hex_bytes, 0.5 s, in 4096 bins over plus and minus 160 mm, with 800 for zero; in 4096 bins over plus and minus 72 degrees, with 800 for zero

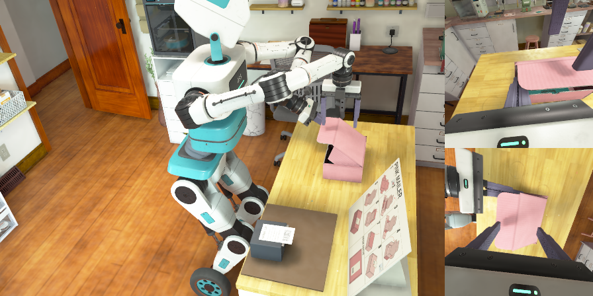R 342 874 1354, 0 100 0, 94 0 -33, 102. L 359 970 1445, 79 55 -27, -30 -4 -95, 2. Base. Camera 1846, -6 57 82, 99 11 0

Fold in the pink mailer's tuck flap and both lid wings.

7FB8098DF8408007F43468017F57F37FE8057FDD8A800800800
